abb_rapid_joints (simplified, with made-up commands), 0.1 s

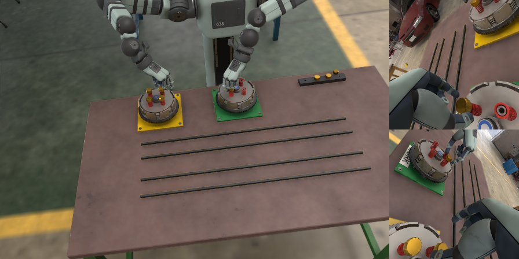R joints 160 67 28 110 49 -36 -101, 434 -305 157, -1 0 -100, 50 87 0, 35, tips 12 6 105, 12 72 106, 5 36 62, -9 34 55. L joints 125 17 67 112 42 2 -37, 453 -44 129, 0 1 -100, -69 73 1, 18, tips 13 -18 104, 13 -60 105, 6 -36 62, -8 -34 55. Torso joints 662. Base. Camera 1397 -192 1052, -63 -1 -78, 9 99 -9
T_ROB_R: MoveAbsJ [159.9,67.5,27.6,109.7,49.0,-35.9,-101.3], v10, fine, tool0;
T_ROB_R: g_MoveTo 35.2;
T_ROB_R: Set_thumb [12.4,6.3,104.7];
T_ROB_R: Set_index [12.1,72.1,105.7];
T_ROB_R: Set_middle [5.1,36.1,61.8];
T_ROB_R: Set_ring [-8.5,34.0,55.2];
T_ROB_L: MoveAbsJ [125.4,16.9,66.9,112.2,42.4,1.9,-37.2], v10, fine, tool0;
T_ROB_L: g_MoveTo 17.6;
T_ROB_L: Set_thumb [12.9,-18.0,104.3];
T_ROB_L: Set_index [12.8,-60.2,105.2];
T_ROB_L: Set_middle [5.5,-36.2,62.2];
T_ROB_L: Set_ring [-8.1,-33.7,55.2];
Set_torso [662.0];
Set_base [0.0,0.0,0.0];

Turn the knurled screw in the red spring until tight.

T_ROB_R: g_MoveTo 35.6;
T_ROB_R: Set_thumb [12.5,6.4,104.7];
T_ROB_R: Set_index [12.2,72.3,105.7];
T_ROB_R: Set_middle [4.9,36.1,61.2];
T_ROB_R: Set_ring [-8.6,34.0,54.5];
T_ROB_L: MoveAbsJ [124.8,16.7,66.4,112.3,42.0,2.8,-37.4], v50, fine, tool0;
T_ROB_L: g_MoveTo 18.1;
T_ROB_L: Set_thumb [13.3,-17.9,104.3];
T_ROB_L: Set_index [13.4,-59.7,105.2];
T_ROB_L: Set_middle [5.5,-36.3,62.4];
T_ROB_L: Set_ring [-8.2,-33.7,55.3];
Set_base [0.1,0.0,0.0];
